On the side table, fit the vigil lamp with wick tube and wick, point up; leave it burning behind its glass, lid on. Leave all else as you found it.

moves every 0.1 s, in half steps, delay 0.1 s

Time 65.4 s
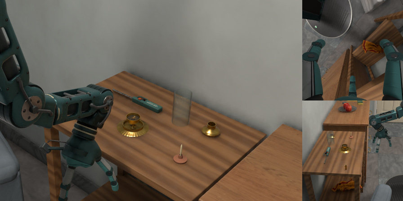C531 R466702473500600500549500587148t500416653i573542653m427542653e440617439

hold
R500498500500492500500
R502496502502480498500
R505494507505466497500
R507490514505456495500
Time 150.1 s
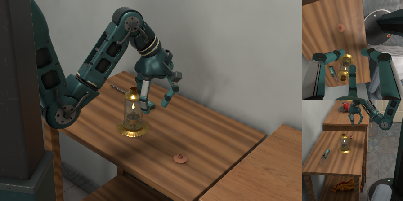C531 R509657507500600500401500487050t500467653i529517653m471517653e452644477

hold
hold
hold
R500500500
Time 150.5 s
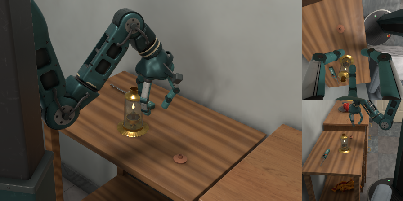C531 R510657507500600500401500488050t500467653i529517653m471517653e451644477

hold
hold
hold
hold
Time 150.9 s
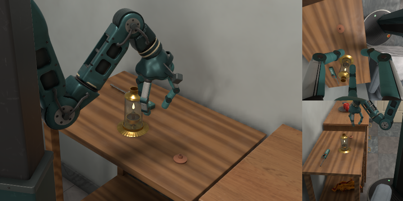C531 R510657507500600500401500488050t500467653i529517653m471517653e451644477

done
